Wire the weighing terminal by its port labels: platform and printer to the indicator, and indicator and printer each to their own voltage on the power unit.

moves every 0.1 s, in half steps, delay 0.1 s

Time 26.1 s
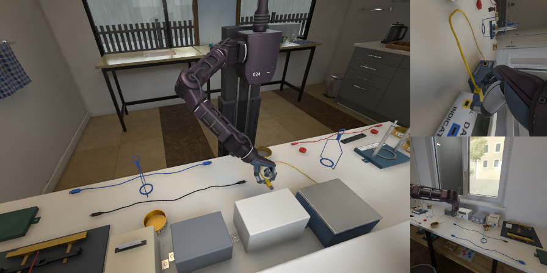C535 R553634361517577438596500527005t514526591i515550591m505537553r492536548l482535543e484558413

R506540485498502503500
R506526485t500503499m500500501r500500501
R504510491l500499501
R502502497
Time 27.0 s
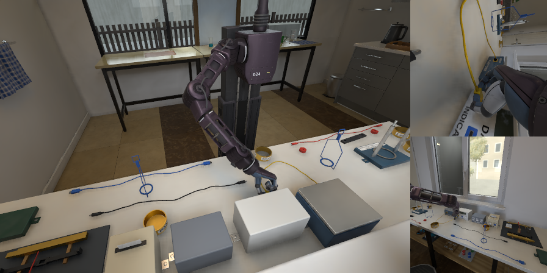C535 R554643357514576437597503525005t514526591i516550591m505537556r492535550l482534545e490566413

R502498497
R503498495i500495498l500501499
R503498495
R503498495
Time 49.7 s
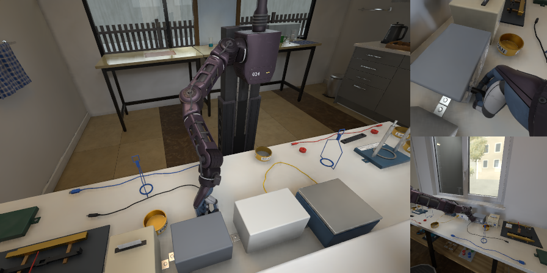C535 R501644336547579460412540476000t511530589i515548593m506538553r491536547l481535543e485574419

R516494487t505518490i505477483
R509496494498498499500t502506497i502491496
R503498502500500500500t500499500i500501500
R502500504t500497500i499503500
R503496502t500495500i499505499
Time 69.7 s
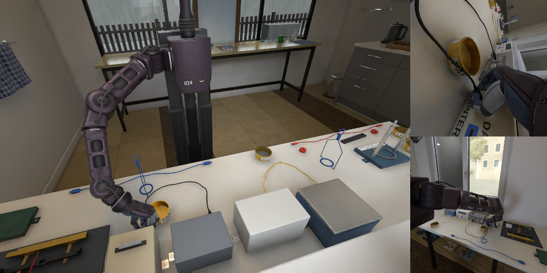C535 R450643325514586450596501529002t516528591i516547592m505538553r492536547l481535543e413562387

R503498500i500489493
R504498498t500507497i499493496r500501499
Rt500509496i500492495
R505498496t500510495i500491494
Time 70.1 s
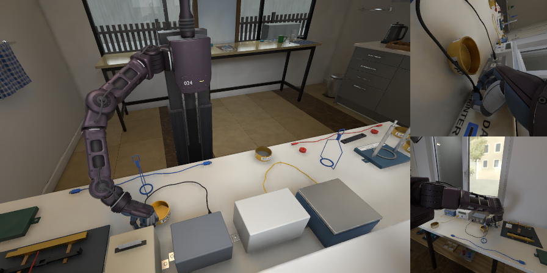C535 R450643325515586450596501529002t516528591i517547592m505538553r492536547l481535543e413562387

Rt500512494i501489493
Rt500513493i501488492
Rt501515492i502487491
Ri501486491
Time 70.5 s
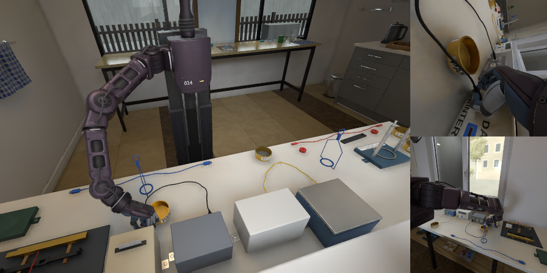C535 R450643324515586450596501529002t516528591i517547592m505538553r492537546l481535543e413563387

Ri502486491
hold
hold
hold
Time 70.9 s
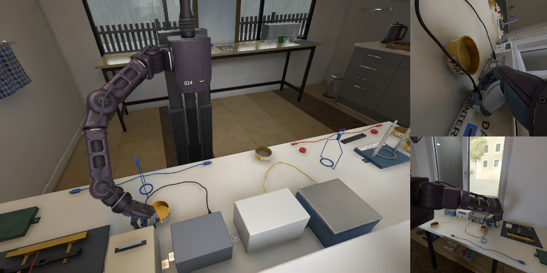C535 R451643324515586450596501529002t516528591i516547592m505538553r492537546l481535543e413563387

hold
hold
Rt500518490i503484489
R500498497t501522485i504480484
R501498496t502523485i505480484
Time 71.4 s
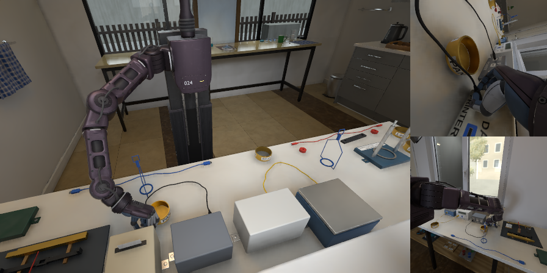C535 R451643324515586450596501529002t516528591i516547592m505538553r492537546l481535543e413563387

R502498494t501524484i504479483
R500498493
R501500491i505479483
R501500491
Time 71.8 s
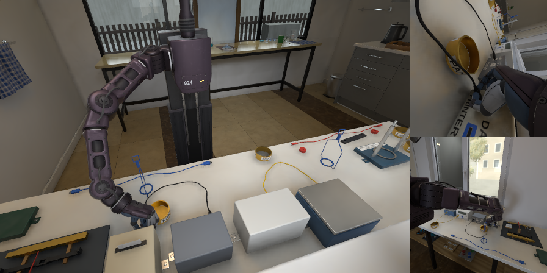C535 R451643324515586450596501530002t517528591i516547592m505538553r492537546l481535543e414563387

hold
hold
R502498497t500513493i502488493
R502498501499500502500t499500500i500499500
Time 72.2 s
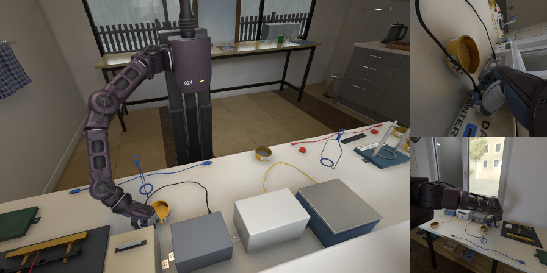C535 R451643324515586450596501530002t517528591i516547592m505538553r492537546l481535543e414563387

R500500503t500498500i500502500
R499500504t500496500i499504500
R500498507t499491500i499510499m500499502r500499501l500500501
R500500510498500499500t498492500i498510499m500499505r500498505l501497503
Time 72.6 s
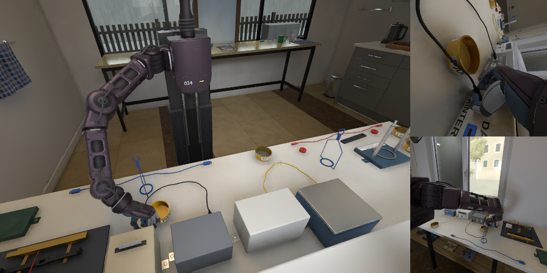C535 R451643324514585450595501530006t517525591i515550592m505538553r492537546l481535543e413562387

R497504518491502496500t498497500i499506500m500498506r500499504l500499503
R494506523482506495500t499501499m500499506r500499506l501499505
R493504517486504495500t499502499m500500504r500499504
R497500508494502498500m500501503r500499504l501499503
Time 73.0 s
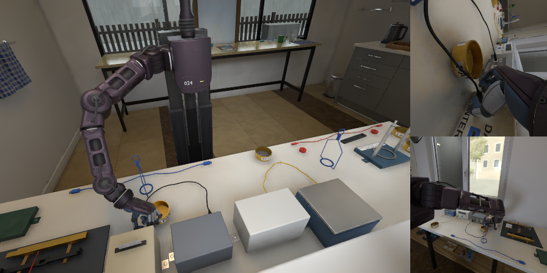C535 R450644327515581443596501527014t515521591i514558592m505536560r492535552l482533547e407563390

hold
Rl500500501
Rt500504500i500496500l500500501
R502496504t500503499i500496499
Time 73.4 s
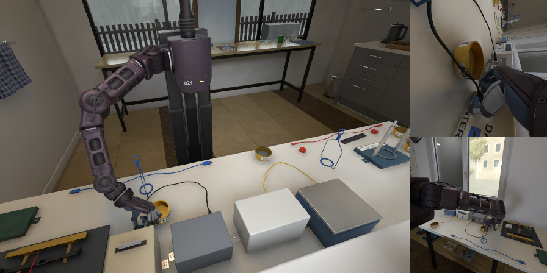C535 R450644327515580442596501527014t514521590i514558592m505537562r492534555l482533549e406563391

R502496504500498497500t500504500i500496500
Ri500495500
R502498501500500500500
Rt500502500i500495500
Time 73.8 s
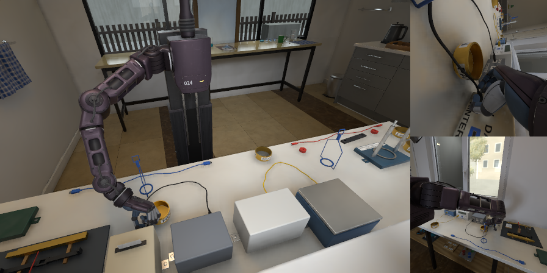C535 R450644328517580442596500527007t514525590i515552592m505537562r492534555l482533550e405563392

Rt500502500i500495500
Rt500503500i500495500
Rt500497500i501495500
Rt500497500i501495499
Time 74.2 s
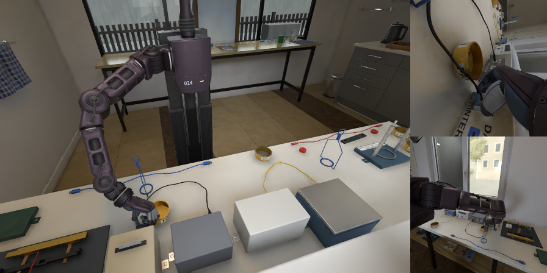C535 R450644328517580442596500527002t514528590i515547592m505537562r492534555l482533550e405563391

Rt501503499i501496498
Rt500504500i500497499
hold
Rt500503499i500497499
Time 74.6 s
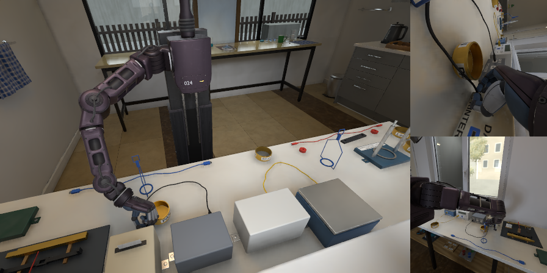C535 R450644328517580442596500527000t515528591i516543591m505537562r492534555l482533550e405563391

Rt501508496i502492495m500500498r500500498l500500498
Rt502513493i503487491m500500497
Rr500500497l501500498
R502498497t501512494i502489493m500500497l501501498
R503498492t501508496i502492495r500500498
R505498486m500500497r500500498l500500498
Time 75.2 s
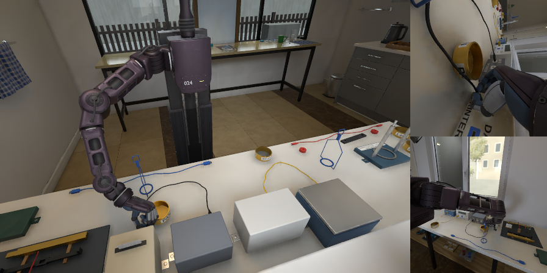C535 R450644328516580442596500527000t515528591i516543592m505537558r492534552l483533547e406563391

R507500483t501509496i502492495r500500498l500500498
R507500483t500509496i502490494m500500497r500500498
R507498480t500510496i502489493r500500498l500500498
R507498476t500512495m500500498r500501498l500501498
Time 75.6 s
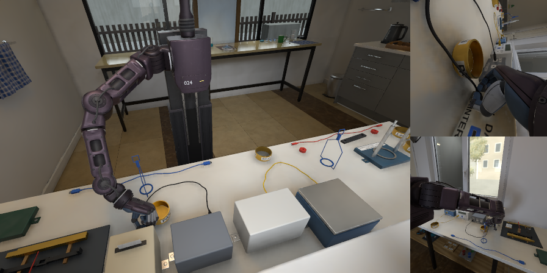C535 R450644326517580443596500528000t516529589i516543591m505537555r492534550l482533545e408564391

R509500477t500513494i502487491m500501498
Rt500512495i502488492
Rr499501499l500501499
Ri502488493
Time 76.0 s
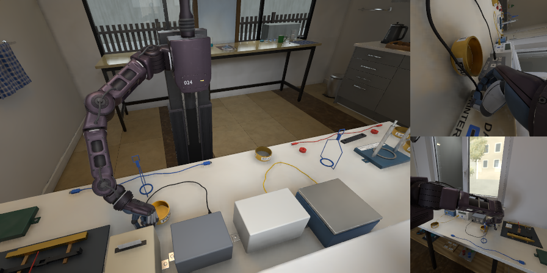C535 R450644325517580442596500528000t516529588i517542590m505538553r492535548l482534543e410565390

hold
Rr500501499
R504498491500500500500t500507498i501495497m500499502r500500501l500500501
R502498501t499498501i499506500m500498506r500499504l501498505
R502500504t498492502i498515501m500500507r500499505l500499505
R504496505t498491502i497515501m500501506r500499504l501498506
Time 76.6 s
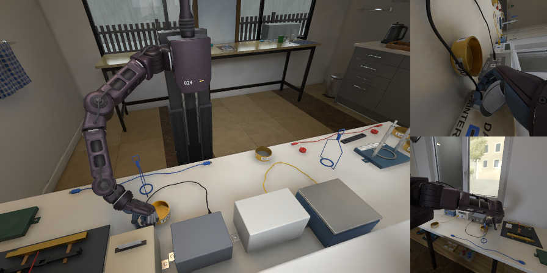C535 R450644325517580442596500528000t516529589i517544590m505537555r491535549l482535544e408565390

R501476513t499492502i498511501m500500505l500499503
R495452524500504500500t499497500i499504500r500500502
R488436541501520498500l500500501
R488426552502536497500t500501500i500499500r500500502
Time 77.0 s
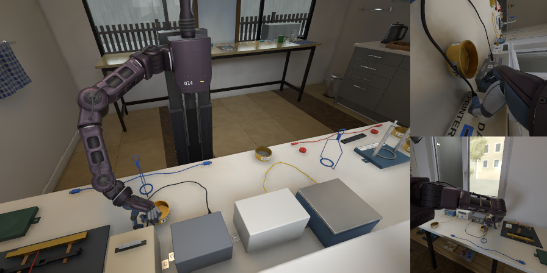C535 R450639327516580442596500527015t514520591i514559591m505537562r491534553l482533549e404560391

R491420545506542495500
R495418528509540491500
R498432513509532491500r500500501
R498450506506524495500
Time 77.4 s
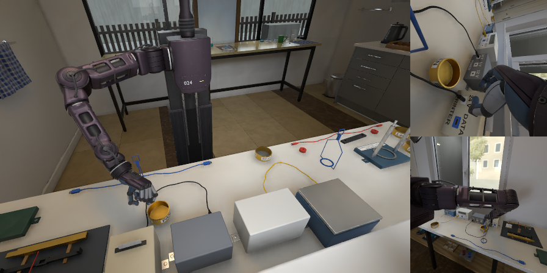C535 R447623336503582443600495498014t514521591i514558591m505536563r491534555l482533550e390545399

R499458502504520498500
R499458502504520498500
R499456502504520498500e492472511
R497436500507528497500e486470520
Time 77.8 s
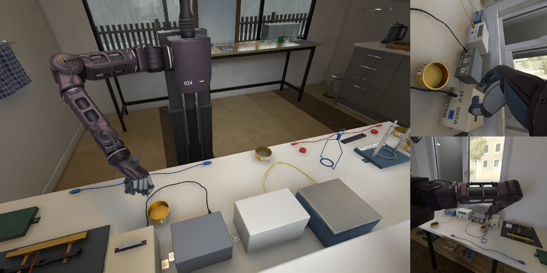C535 R446613337496584446598492481013t514521591i514558591m505536563r491534555l482533550e389536401

R496410502508540499500e480466528
R497394505508550503500e480474528
R495392507505554506500e486488520
R491404509503554510500e495494507
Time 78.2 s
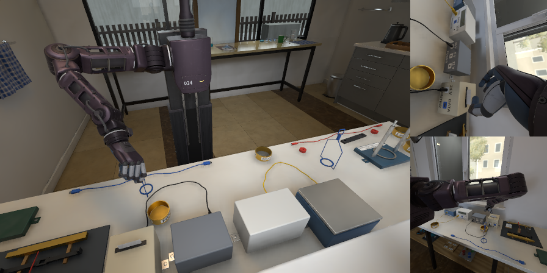C535 R444596337482586453589494454013t514521591i514558591m505536563r491534555l482533550e386530406

R485418507499554512500e506494495
R469436510496554512500
R451452517495552514500
R439470521495550514500
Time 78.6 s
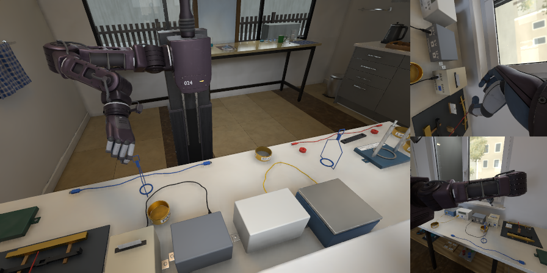C535 R440578339460585465565499424013t514521591i514558591m505536563r491534555l482533550e386528406

R434488524492550514500
R439498521493542510500
R450502516497528505500e488494516
R466502510500516503500e492488514
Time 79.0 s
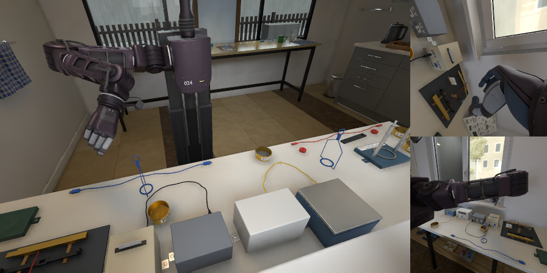C535 R426574344443579478536500407013t514521591i514558591m505536563r491534555l482533550e384528408

hold
hold
hold
hold
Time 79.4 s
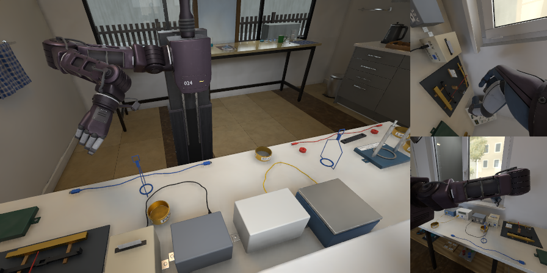C535 R421574346441579482529500404013t514521591i514558591m505536563r491534555l482533550e383526410

hold
B500501500
B499504500
B498509500
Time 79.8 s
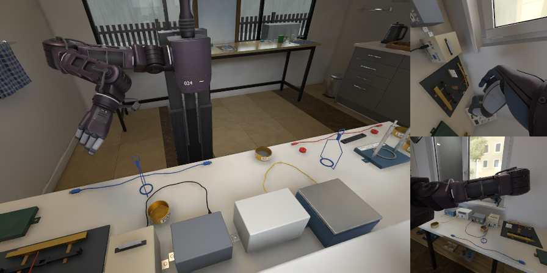C535 R421574345441579482529500404013t514521591i514558591m505536563r491534555l482533550e383526410

B497514500
B496520500
B495525500
B494531500
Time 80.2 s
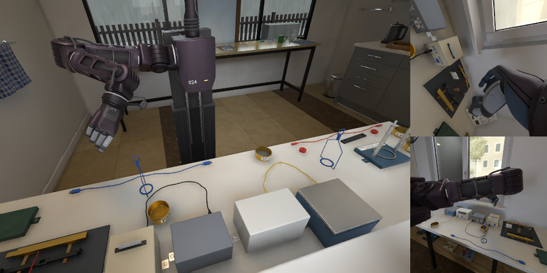C535 R428574349441579482529500404013t514521591i514558591m505536563r491534555l482533550e389526412

B493536500
B492541500
B491545501
B491549501
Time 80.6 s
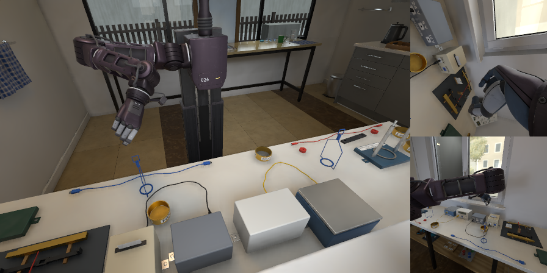C535 R442574356441579482529500404013t514521591i514558591m505536563r491534555l482533550e402526419

B490554500
B489558500
B488561500
B488563500
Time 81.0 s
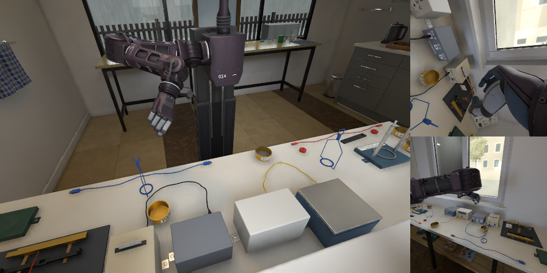C535 R464574366441579482529500404013t514521591i514558591m505536563r491534555l482533550e423526429

B487566500
B487568501
B486570501
B486572500
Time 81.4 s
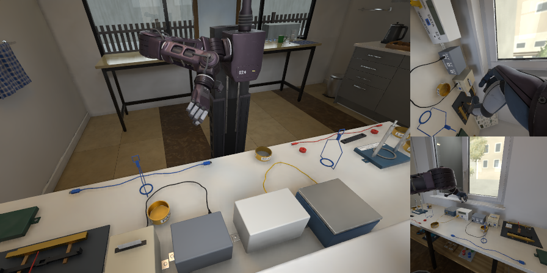C535 R490574380441579482529500404013t514521591i514558591m505536563r491534555l482533550e449526442

B486573500
B486573500
B485574501
B486573501
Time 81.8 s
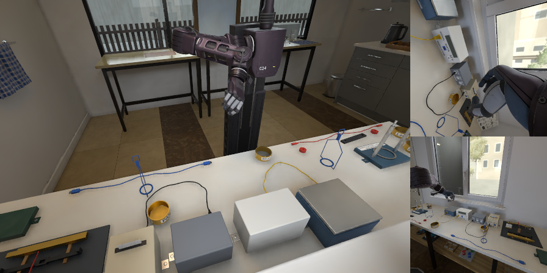C535 R519574394441579482529500404013t514521591i514558591m505536563r491534555l482533550e477526457

B486573500
R503498502 B486572500
B486571500
B487568501
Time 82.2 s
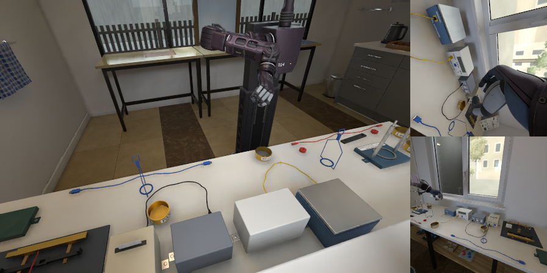C535 R548574408441579482529500404013t514521591i514558591m505536563r491534555l482533550e506526471

B487566501
B487564500
B488561500
B489557500
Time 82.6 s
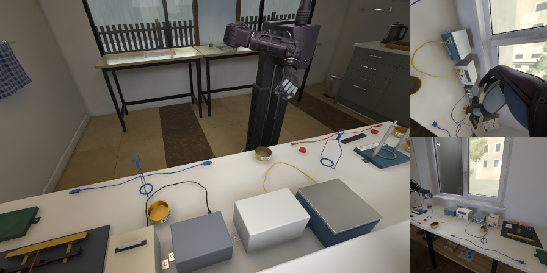C535 R573574422441579482529500404013t514521591i514558591m505536563r491534555l482533550e532526484

B490553500
B491549500
B491544501
B492541501
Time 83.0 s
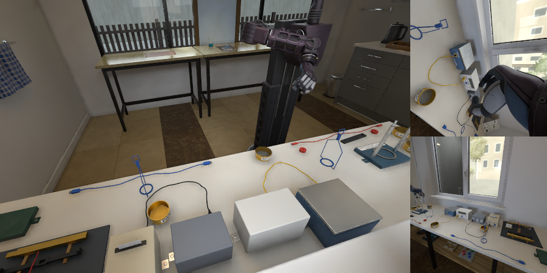C535 R594574432441579482530500404013t514521591i514558591m505536563r491534555l482533550e553526495

B493535500
B494531500
B495525500
B496519500
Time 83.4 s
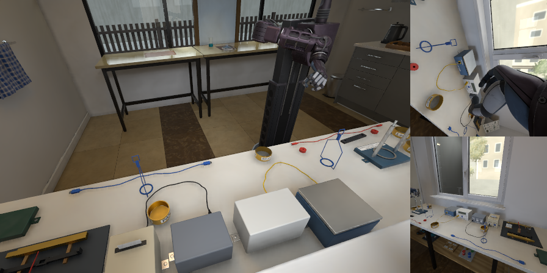C535 R607574439441579482530500405013t514521591i514558591m505536563r491534555l482533550e567526502

B498514500
B499509500
hold
hold
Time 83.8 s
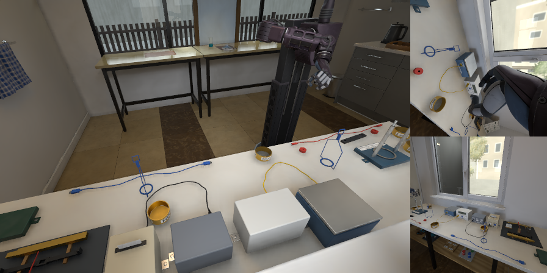C535 R612574441441579482530500405013t514521591i514558591m505536563r491534555l482533550e573526505

hold
hold
hold
hold
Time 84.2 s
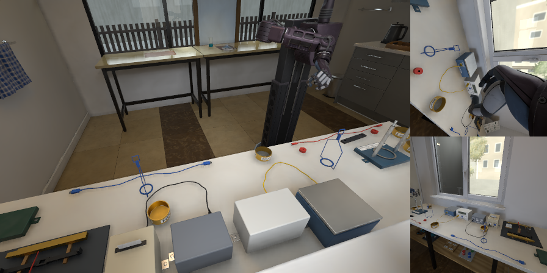C535 R612574441441579482530500405013t514521591i514558591m505536563r491534555l482533550e573526505

hold
hold
R499524502
R499552502
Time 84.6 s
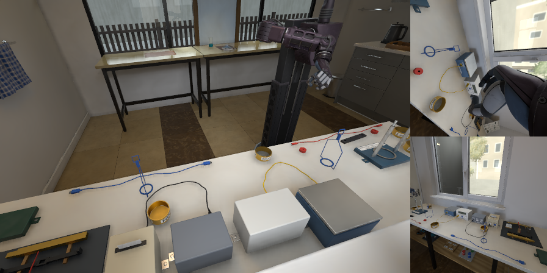C535 R612575441441579482530500405013t514521591i514558591m505536563r491534555l482533550e573526505

R496576499
R496590499500502500500
R493598500
R493602500e506552485
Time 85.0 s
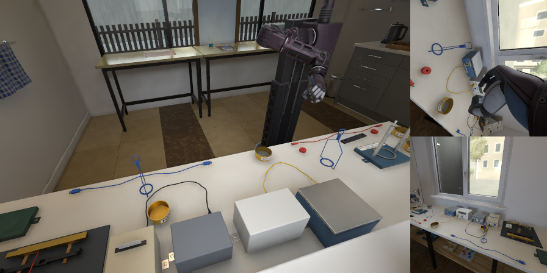C535 R611592440441579483529501404013t514521591i514558591m505536563r491534555l482533550e574531502

R494600501e504562488
R493600503
R493598500498502499500
R493598500e520550482
